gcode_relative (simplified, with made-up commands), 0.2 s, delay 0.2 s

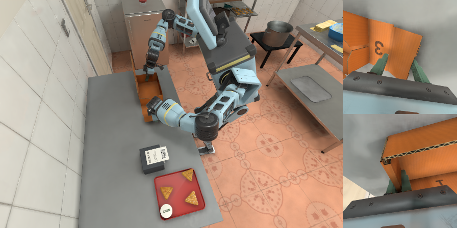R 550 -147 35, 34 3 -94, -11 99 -1, 9. L 506 211 37, 5 -35 -94, -10 93 -35, 61. Base. Camera 476 850 911, -7 -59 -81, -99 12 -1

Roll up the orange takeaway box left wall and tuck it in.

T1 G91 G1 X0.0 Y0.0 Z0.0 A0.0 B0.0 C0.0 S0.0
T2 G91 G1 X3.0 Y-22.3 Z5.6 A-1.3 B-0.1 C0.1 S59.9
